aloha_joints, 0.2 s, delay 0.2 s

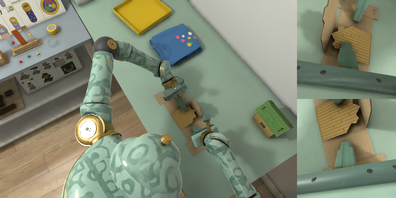R joints 71 15 -76 102 77 -72 -158, 471 107 17, 13 61 -78, 98 -20 1, 0. L joints -60 126 34 96 -15 50 -133, 494 216 26, -2 -82 -58, -100 3 -1, 0. Torso joints 198. Base. Camera 136 -85 1058, 22 38 -90, 81 -59 -5
[-1.044, 2.203, 0.595, 1.679, -0.263, 0.876, -2.327, 0.00, 1.233, 0.267, -1.328, 1.788, 1.336, -1.265, -2.757, 0.00, 0.198, 0.000, 0.000, 0.000]

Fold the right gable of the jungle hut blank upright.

[-0.932, 2.159, 0.535, 1.774, -0.301, 0.854, -2.263, 0.00, 1.228, 0.262, -1.335, 1.778, 1.338, -1.264, -2.762, 0.00, 0.198, 0.000, 0.000, 0.000]
